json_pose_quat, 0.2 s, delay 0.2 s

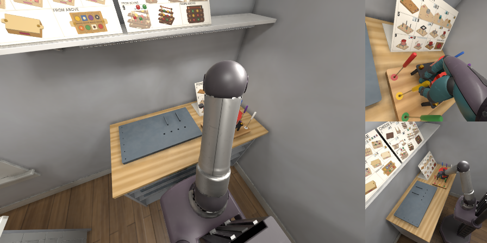R 459 -313 196, 4 -4 -100, 69 -72 6, 5, tips 15 33 124, 23 53 126, 6 54 125, -10 39 61, -21 40 56. Base. Camera 14 122 832, 60 -26 -76, -39 -92 0
{"arm": {"position": [0.459, -0.313, 0.196], "rotation": [0.027, 0.928, 0.371, 0.009], "gripper": 0.005, "thumb": [0.015, 0.033, 0.124], "index": [0.023, 0.053, 0.126], "middle": [0.006, 0.054, 0.125], "ring": [-0.010, 0.039, 0.061], "little": [-0.021, 0.040, 0.056]}, "base": [0.000, 0.000, 0.000]}

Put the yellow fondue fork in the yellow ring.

{"arm": {"position": [0.459, -0.311, 0.229], "rotation": [0.030, 0.928, 0.371, 0.009], "gripper": 0.000, "thumb": [0.015, 0.040, 0.123], "index": [0.022, 0.049, 0.125], "middle": [0.006, 0.051, 0.123], "little": [-0.020, 0.040, 0.056]}}
